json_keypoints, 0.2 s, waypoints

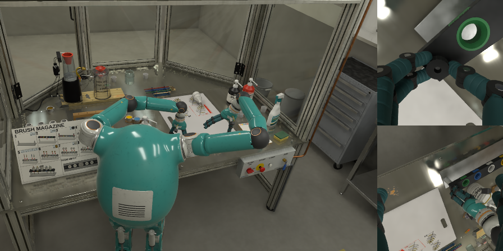R 244 -380 343, 4 41 -91, -20 90 39, 126, tips 0 -75 146, 12 74 147, -12 74 147. L 395 -172 124, 0 0 -100, 27 96 -1, 16, tips 0 16 145, 12 -17 146, -12 -17 146. Base. Camera -1133 -165 1334, 81 -3 -58, 4 -99 11
{"right": {"points": [238.4, -429.2, 452.1, 258.2, -445.8, 314.0, 229.0, -314.7, 371.3], "thumb": [0.0, -74.9, 145.6], "index": [11.5, 73.7, 146.7], "middle": [-11.5, 73.7, 146.7]}, "left": {"points": [395.5, -172.0, 244.4, 399.9, -155.0, 124.3, 390.2, -190.0, 124.5], "thumb": [0.0, 16.3, 144.6], "index": [11.5, -17.3, 145.8], "middle": [-11.5, -16.9, 145.7]}, "base": [0.0, 0.0, 0.000]}

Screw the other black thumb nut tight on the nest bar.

{"right": {"points": [238.5, -429.3, 452.0, 258.3, -445.9, 313.9, 229.1, -314.7, 371.2], "index": [11.5, 73.6, 146.8], "middle": [-11.5, 73.6, 146.8]}, "left": {"points": [395.7, -172.6, 244.4, 403.1, -165.4, 124.4, 388.8, -181.2, 124.4], "thumb": [0.0, 2.7, 138.7], "index": [11.5, -6.8, 142.2], "middle": [-11.5, -7.3, 142.6]}, "base": [0.0, 0.1, 0.000]}
